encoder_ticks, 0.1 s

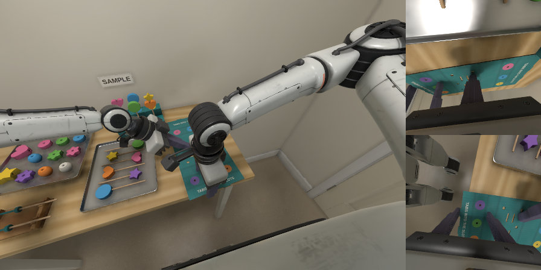R joints 102 27 -107 125 89 -75 1, 328 -73 18, 5 0 -100, 99 12 5, 81. L joints 95 29 -112 98 111 -32 150, 477 -42 19, 8 -65 -76, 99 12 1, 0. Torso joints 337. Base. Camera 144 -19 445, 65 -17 -74, -25 -97 0
3209,2354,831,3476,3062,1200,2054,81,3127,2382,772,3158,3315,1688,3760,0,337,0,0,2048

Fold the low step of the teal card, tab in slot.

3216,2358,838,3474,3070,1195,2048,80,3118,2373,767,3147,3313,1685,3758,0,336,0,0,2048
